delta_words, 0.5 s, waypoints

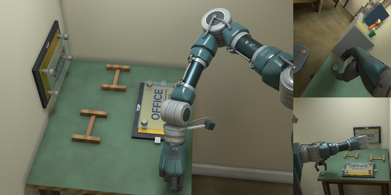R 104 1009 595, 0 100 1, -6 1 -100, 52, tips 15 13 125, 23 81 126, 6 80 126, -10 40 66, -22 39 59. Base. Camera 1919, 1 73 68, 100 -1 0

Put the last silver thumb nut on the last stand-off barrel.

R down 19 near 1 tipnear 1 close 10t500505500i501492500m500492500r500500499l500500500 B500500500
